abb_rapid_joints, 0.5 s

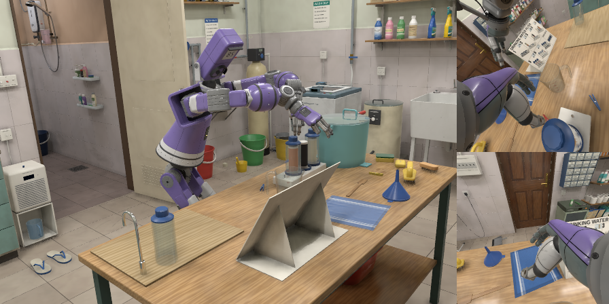R joints 132 53 -107 97 55 -64 120, 654 -262 320, 46 34 -82, 60 -80 0, 63, tips 15 8 124, 24 86 125, 6 86 125, -10 40 66. L joints 124 23 -96 90 103 -52 -4, 511 -70 277, 0 0 -100, -33 94 0, 62, tips 15 -8 124, 24 -85 125, 6 -85 125, -10 -40 66. Torso joints 457. Base. Camera 758 -1974 742, -28 92 -28, 96 28 -5
T_ROB_R: MoveAbsJ [131.8,52.8,-107.4,96.8,55.2,-63.6,119.7], vmax, fine, tool0;
T_ROB_R: g_MoveTo 63.2;
T_ROB_R: Set_thumb [14.8,7.7,124.3];
T_ROB_R: Set_index [23.7,85.7,125.4];
T_ROB_R: Set_middle [6.1,86.1,125.2];
T_ROB_R: Set_ring [-9.8,40.3,65.8];
T_ROB_L: MoveAbsJ [123.7,22.7,-95.8,90.3,102.5,-51.6,-4.4], vmax, fine, tool0;
T_ROB_L: g_MoveTo 62.0;
T_ROB_L: Set_thumb [15.1,-8.2,124.3];
T_ROB_L: Set_index [23.7,-85.3,125.3];
T_ROB_L: Set_middle [6.4,-85.1,124.9];
T_ROB_L: Set_ring [-9.9,-39.9,66.2];
Set_torso [456.7];
Set_base [0.0,0.0,0.0];

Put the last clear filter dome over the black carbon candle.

T_ROB_R: MoveAbsJ [131.8,52.9,-107.4,96.8,55.2,-63.5,119.6], vmax, fine, tool0;
T_ROB_R: Set_thumb [14.5,8.3,124.3];
T_ROB_R: Set_index [23.7,85.9,125.4];
T_ROB_R: Set_middle [6.1,85.7,125.3];
T_ROB_R: Set_ring [-9.9,40.6,65.5];
T_ROB_L: MoveAbsJ [123.8,22.7,-95.8,90.4,102.5,-51.6,-4.2], vmax, fine, tool0;
T_ROB_L: g_MoveTo 61.5;
T_ROB_L: Set_thumb [15.1,-8.5,124.3];
T_ROB_L: Set_index [23.7,-85.9,125.3];
T_ROB_L: Set_middle [6.4,-85.4,124.9];
T_ROB_L: Set_ring [-9.9,-40.0,65.9];
Set_base [-0.1,-18.6,-1.7];
